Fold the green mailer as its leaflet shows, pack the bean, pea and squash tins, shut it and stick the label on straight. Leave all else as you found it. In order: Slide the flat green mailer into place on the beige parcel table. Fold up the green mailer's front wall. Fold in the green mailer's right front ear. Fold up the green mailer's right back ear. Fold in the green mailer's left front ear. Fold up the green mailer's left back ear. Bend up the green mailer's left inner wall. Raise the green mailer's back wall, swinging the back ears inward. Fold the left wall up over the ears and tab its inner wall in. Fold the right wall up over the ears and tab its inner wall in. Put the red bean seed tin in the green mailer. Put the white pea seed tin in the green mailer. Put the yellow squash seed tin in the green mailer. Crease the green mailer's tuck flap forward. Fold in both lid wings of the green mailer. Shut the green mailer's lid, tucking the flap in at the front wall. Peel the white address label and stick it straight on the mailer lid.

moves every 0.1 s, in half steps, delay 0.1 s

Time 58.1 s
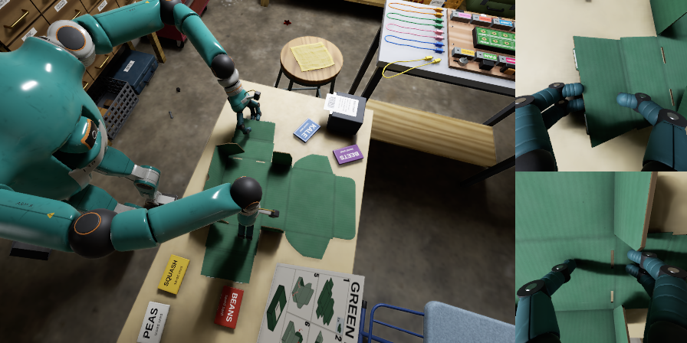C565 R491686299500600499484499401073t500454646i512545647m488544647e422618274 L495687385543584467469479407040t500529629i512471631m488472631e425629463

L509502482498464498500
Ri500498500 L511498484498464500500i500512497
L511494486499466504500
Ri500497500 L511488484501474516500
L511480484501486526500
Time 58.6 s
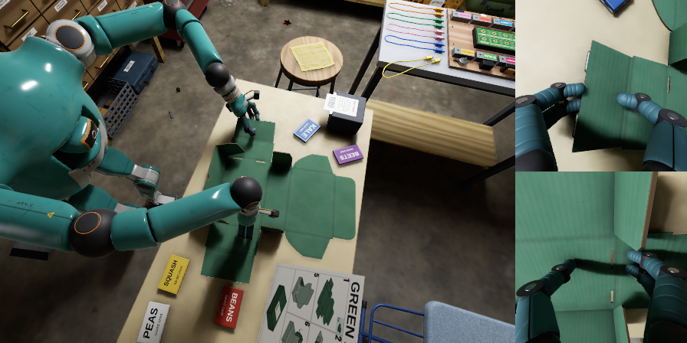C565 R491686299500600499484499401073t500454645i512545646m488544646e422618275 L497685384547586482500479402039t500529629i512473630m488472631e429631457

L508476478498498533500
L504476471497508535500i500508498
L499474462496516533500i500507499
L496474450496522529500i500506500m500501499
Ri500499501 L493476446499522516500i500506501
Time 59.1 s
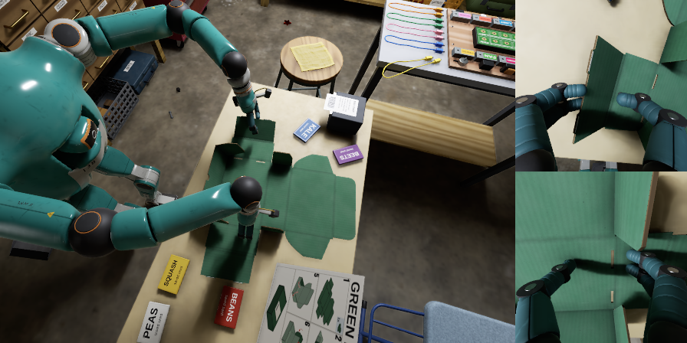C565 R491686299500600499484499401072t500454645i512543646m488544647e422618275 L497677379520596478500478402039t500529629i512475627m488471632e436627448

L495482452503520504500i500505503
L502480477507516486500i500503503
L507468503509512472500i500500502
L509464513510510467500i500499502
Rt500502501i500500501 L503468505512510469500i500498501
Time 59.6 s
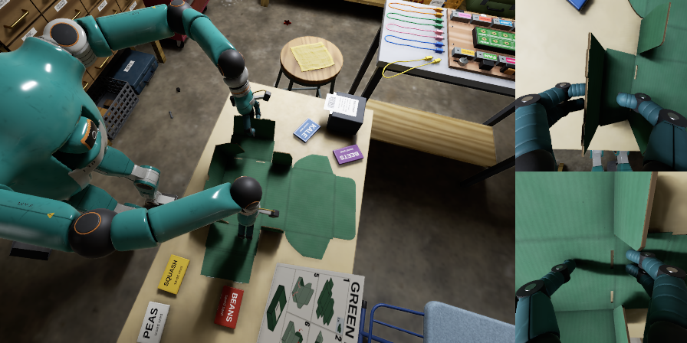C565 R491686299500600498484498401072t500454645i512543647m488544647e422618275 L496670375531593481484486402037t500529629i512477631m488472630e437624447

L486480470512506479500i500498500
Ri500501501 L469494435511500494500i500498499
Ri500501500 L458504412511496502500i500497499
L455508407509496504500
Rt500501500 L463508424507496505500
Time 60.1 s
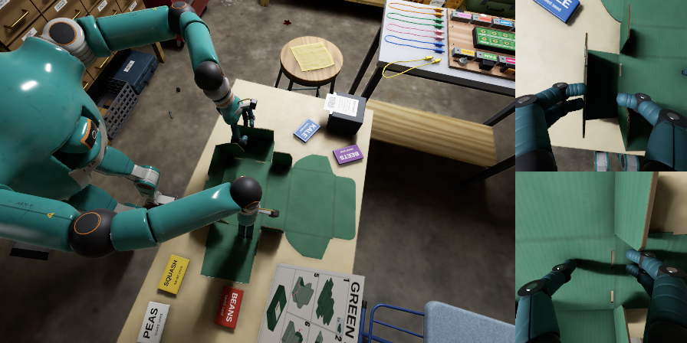C565 R491686299500600499484499401072t500455646i512544647m488545647e422618274 L488667360539592490482497402040t500529629i512473631m488470631e442623435

L478506451505498503500m500503499
L491504477
Lm500501500
Ri500502500
hold
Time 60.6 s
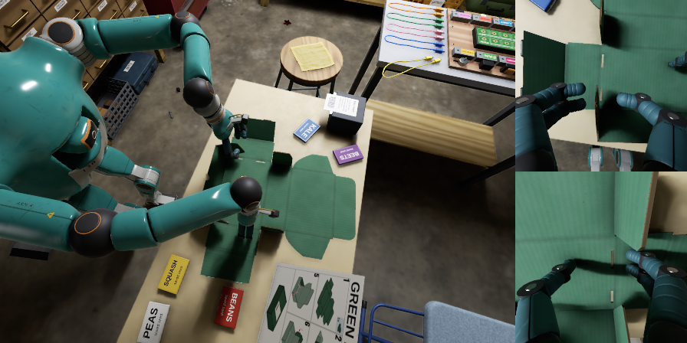C565 R491686299500600499484499401072t500455645i512543647m488544647e422618275 L485667353538592493483499401039t500529629i512473631m488473630e444623429

hold
R500508500502500500500t500504496i500497495m500492496 L502512500t500496500i500504500m500504500e500496500
R505486493501500496500t500505494i500496493m500494494 L498524498t500495500i500505500m500505500
R521470473500500482500t500505493i500495493m500496493 L492538500i500505500m500505500
R534466457498500468500t500504493i500496493m500499493 L486546503502500500500t500497500i500505500m500505500
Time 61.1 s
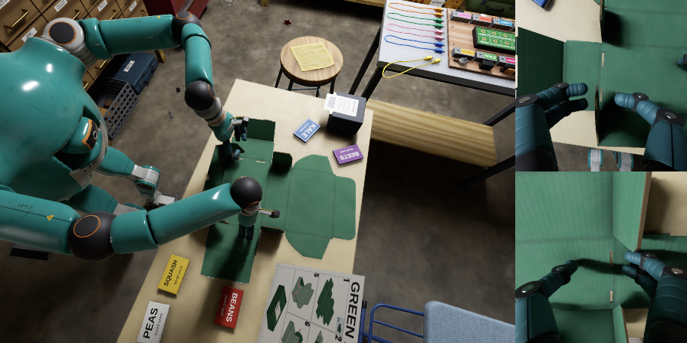C565 R494683296505600498484499401061t500460640i512539640m488537641e421616271 L484672353537592493483499401031t500525629i512477631m488477630e444624430

R543480461497500474500t500503494i500495493m500498493 L486542503t500498500i500505500m500505500
R552488473499500486500t500503496i500495493m500496493 L492532502t500498500i500505500m500505500
R554492485t500502497i500495494m500496493 L498518502t500497500i500505500m500505500
R547496491t500502498i500496497m500495496 Lt500496500i500505500m500505500
R526498497t500502497i500496499m500495498 Lt500496500i500505500m500505500
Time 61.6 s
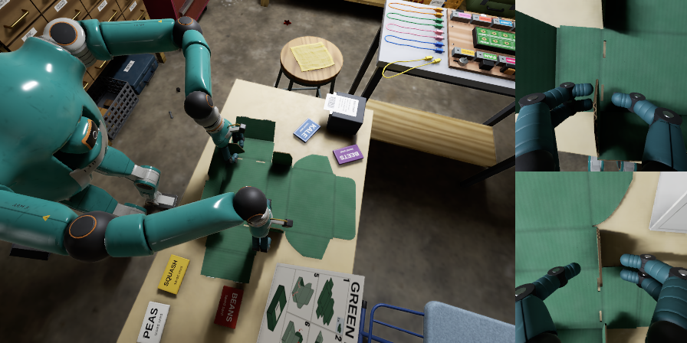C565 R507679290518598498484501401050t500464633i512531631m488532631e422617278 L482678354538592493483500401020t500521630i512484631m488484630e443627430

R508500498t500503497i500495500m500496500 Lt500496500i500505500m500505500
Rt500504497i500495500m500495500 Lt500496500i500505500m500505500
Rt500504499i500495500m500495500 Lt500496500i500505500m500505500
Rt500504500i500495500m500495500 Lt500496500i500505500m500505500
Rt500503500i500495500m500495500 Lt500495500i500505500m500505500
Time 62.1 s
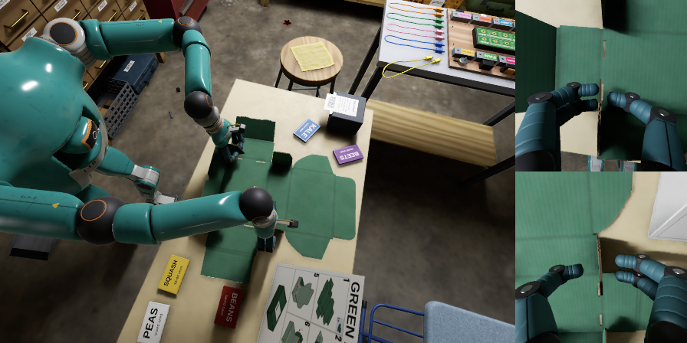C565 R508679289518598498484501401038t500469630i512524631m488525631e423617281 L482678354538592493483500401008t500515630i512491631m488491631e443627430

R500502500t500506500i500495500m500495500 Lt500495500i500505500m500505500
Ri500495500m500495500 L500504500500500502500t500495500m500504500
Rt500505500i500495500m500495500 L502510500t500498500m500501500
Rt500504500i500495500m500495500 L506518499501500506500t500493495i500506496m500506496
Rt500504500i500495500m500495500 L508522498503500516500t500486489i500512492m500512492
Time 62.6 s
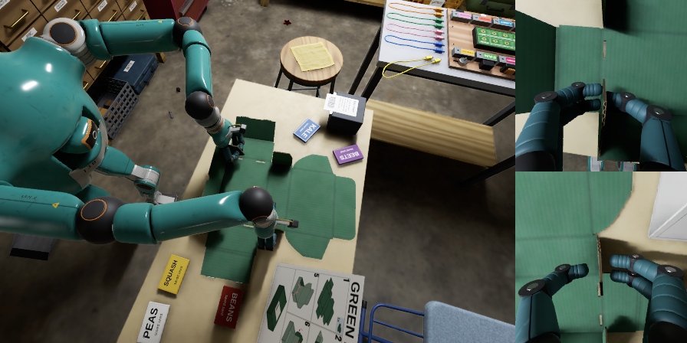C565 R508679289518598498484501401024t500476630i512517631m488518631e423617281 L483679354536593494483500401000t500511630i512495631m488494630e443628430

Rt500504500i500495500m500495500 L506524499505500526500t500481485i500516488m500516489
Rt500505500i500495500m500495500 L507524496505500527500t500482486i500515489
Rt500505500i500495500m500495500 L514524497503500526500i500516489m500516491
Rt500505500i500495500m500495500 L514524497503500524500
Rt500505500i500495500m500495500 L512522498504500520500
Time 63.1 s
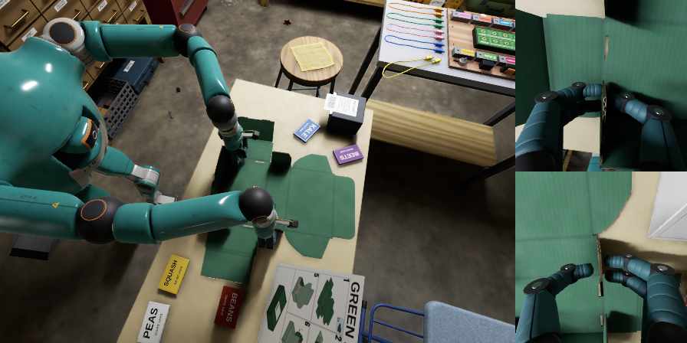C565 R508679290518598498484500401010t500483630i512510631m488511631e423617281 L485684353513599497484499401000t500510629i512495631m488495629e445629422

Rt500505500i500495500m500495500 L507516496
Rt500505499i500495500m500495500 L504510497500500502500
Rt500505499 L502508500
Rt500503499
Rt500507495i500494496m500494496
Rt500514489i500488491m500488491 Li500517487m500515492
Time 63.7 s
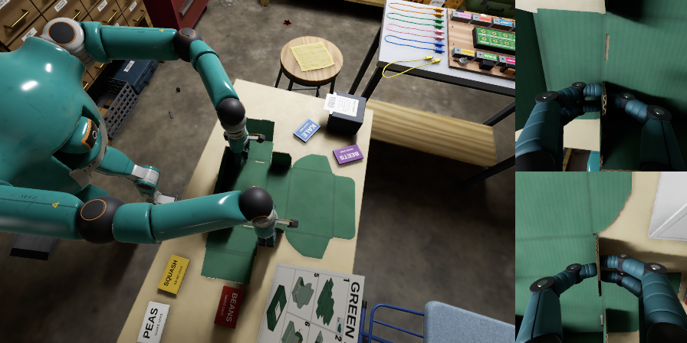C565 R507679290518598498484501401000t500488630i512505632m488506631e423617281 L486685353508600498483500401000t500510629i512495631m488495629e445629420

Rt500519485i500484488m500484488
hold
Rt500519486i500483489
Rm500484489
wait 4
R498498500
hold
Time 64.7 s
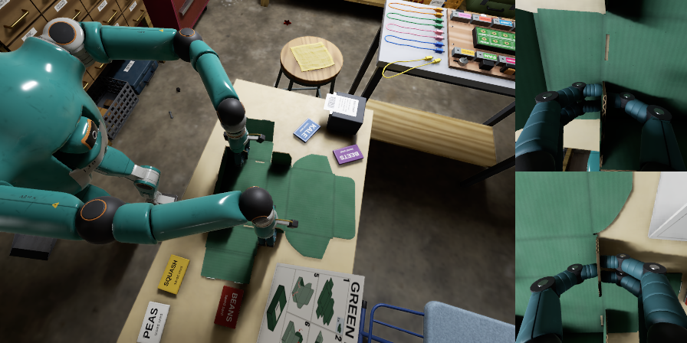C565 R507678289518598497484500401000t500490629i512504631m488504630e423617280 L486685353508600498483500401000t500510629i512495631m488495629e445629420

hold
hold
R496498503498498492500
R493498504498498482500
R486498503497500476500
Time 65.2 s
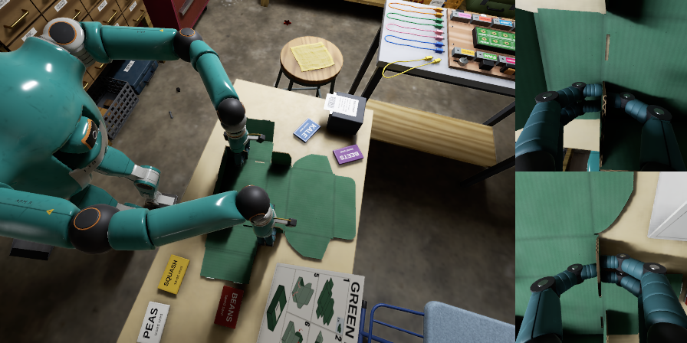C565 R507678290524597496484500401000t500490629i512504631m488504630e421615271 L486685353508600498483499401000t500510629i512495631m488495629e445629420

R483498505499500472500
R483498507498498470500e468470431 Li500518486m500515493
R483500507498496470500e470478443
R483502507498496470500i500483487e472486451
R481506508498498470500e476488460
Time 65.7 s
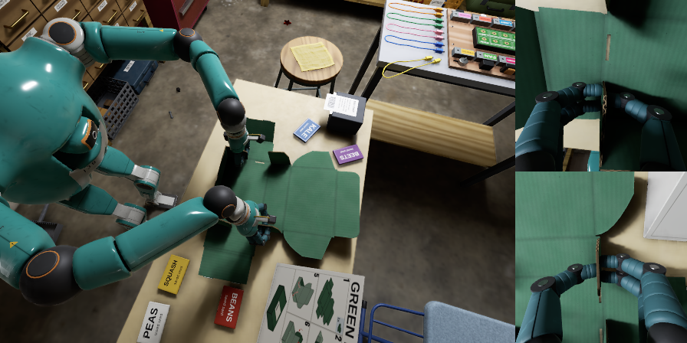C565 R503677290550587494485502401000t500490629i512505631m488505630e413609253 L486685353508600498483500401000t500510629i512495631m488495629e445629420

R480508510498498470500e477496464
R478514511498496470500
R474520511499494476500
R468528512500494482500
R466536513502494489500
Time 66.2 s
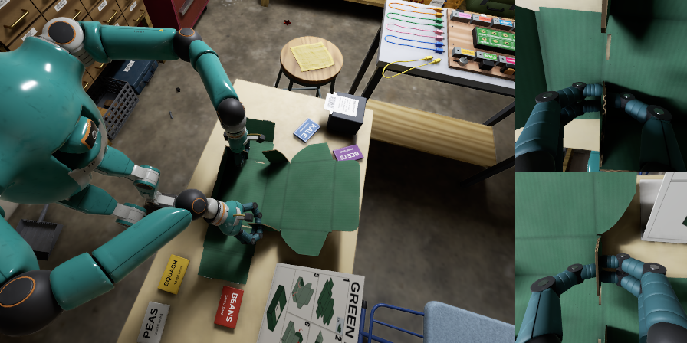C565 R498676291571571494487504401000t500490629i512505630m488505630e407609245 L486685353508600498483500401000t500510629i512495631m488495629e445629420

R464542513504494497500
R465548511503496504500
R469552510502496510500
R475554507500498512500i500483491
R479556506500498512500 Lt500482487i500518485m500514494
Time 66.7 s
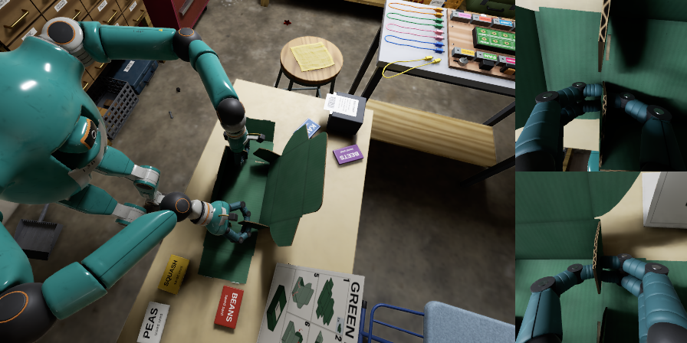C565 R490681293571570497489506401000t500490628i512506629m488505631e404612241 L486685353508600498483500401000t500510629i512495631m488495629e445629420

R485550505500498510500
R492542502
hold
hold
L502506498t500484489i500516487m500512494
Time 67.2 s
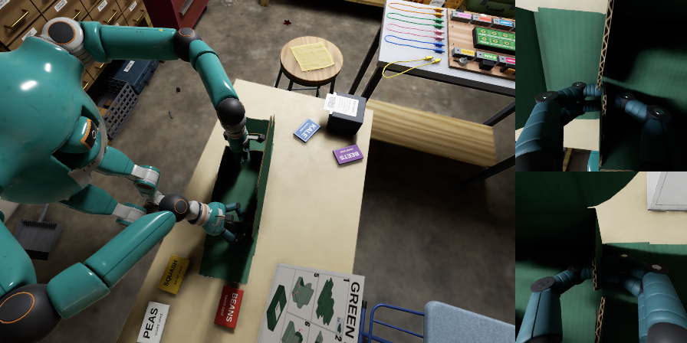C565 R488685293570572497489506401000t500491628i512506629m488506632e404614241 L486685353508600498483500401000t500510629i512495631m488495629e445629420

L502504498t500493496i500507495m500506498
R502522500 L502500498t500501500i500499500m500500501
Lt500502500i500498500m500498500
L504500499t500503500i500497500m500497500
Lt500504500i500496500m500496500
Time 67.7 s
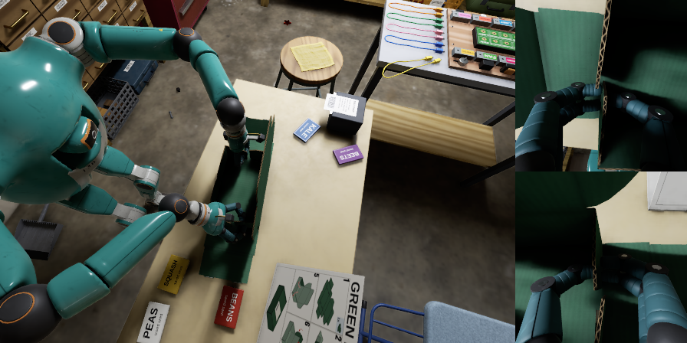C565 R488685293570572497489506401000t500491628i512506629m488506632e404614241 L486685353509600498483500401002t500512629i512493631m488493630e445629420

Lt500510500i500489499m500489500
L502502500t500507500
Lt500503500i500492500m500493501
hold
hold
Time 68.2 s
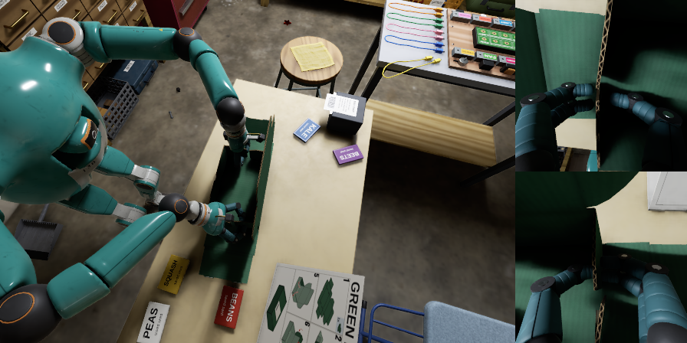C565 R488685293570572497489506401000t500491628i512506629m488506632e404614241 L486685353509600498484500401019t500519629i512482631m488483631e445629420

L500500500
hold
hold
hold
L502488500t500508501i500492500m500492500
L502474500t500510502i500490500m500490500
